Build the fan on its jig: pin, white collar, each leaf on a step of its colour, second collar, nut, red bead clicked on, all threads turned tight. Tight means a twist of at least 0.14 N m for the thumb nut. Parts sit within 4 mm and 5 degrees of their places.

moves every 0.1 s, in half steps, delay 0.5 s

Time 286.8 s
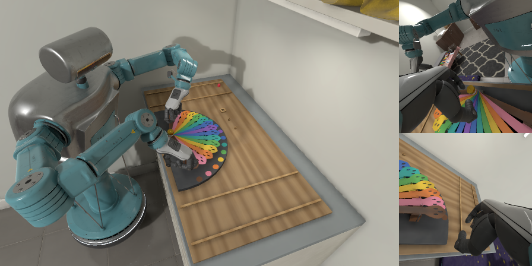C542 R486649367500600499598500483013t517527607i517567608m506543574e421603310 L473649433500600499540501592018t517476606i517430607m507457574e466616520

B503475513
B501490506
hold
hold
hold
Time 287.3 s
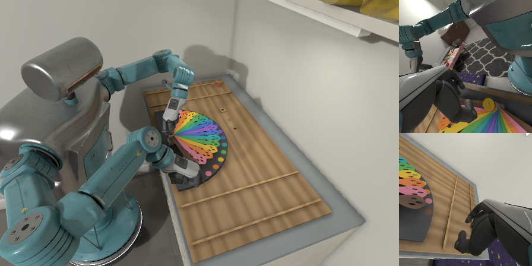C542 R491650351500600500600500492013t517527607i517567608m506543574e432603289 L473649415500600500531500595018t517476606i517430607m507457574e457616502

hold
hold
L503500508500496500500
L508500518500492500500
L514500536500484500500
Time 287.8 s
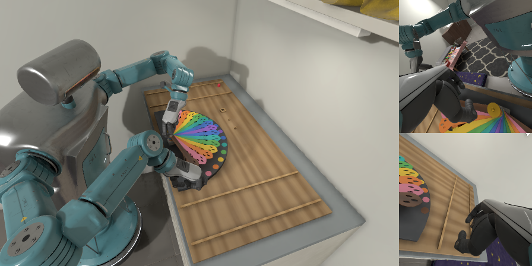C542 R492649351500600500600500493013t517527607i517567608m506543574e433603287 L473649415500600500530500595018t517476606i517430607m507457574e456616501

L519502549500476500500
L525502562500470500500
L529500572500466500500
L532500577500464500500e449500553
L532500577500462500500
L532500577500462500500
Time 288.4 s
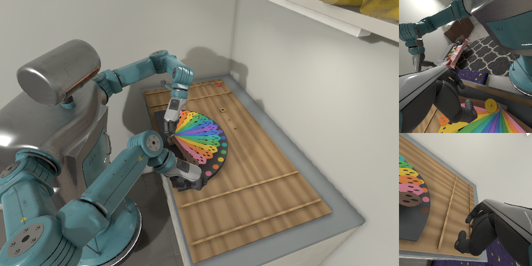C542 R492649351500600500600500493013t517527607i517567608m506543574e433603287 L475649418500600500524500597018t517476606i517430607m507457574e454616504

L532502577502464501500
L532502577502464501500
L532502577500462500500
L532502577500462500500
L532500577500464500500
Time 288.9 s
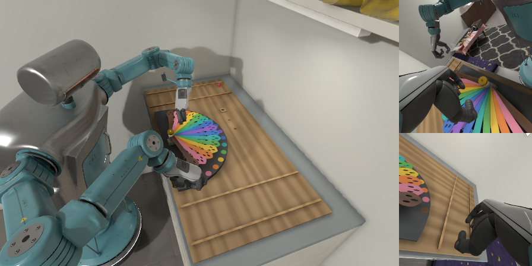C542 R492649351500600500600500493013t517527607i517567608m506543574e433604287 L482650437500600499493501600018t517476606i517430607m507457574e442617517

L532500575503464499500e467498517
L532502577503464499500
L532502577500462500500
L532502577500462500500
L532500575500464500500
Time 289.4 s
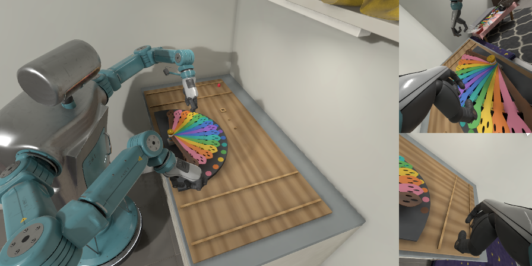C542 R492649351500600500600500493013t517527607i517567608m506543574e433604287 L492650460500600499456501590018t517476606i517430607m507457574e429620527

L532502577500464500500
L532508577503462499500
L532514577503462499500
L532518575500464500500
L532524575500464500500
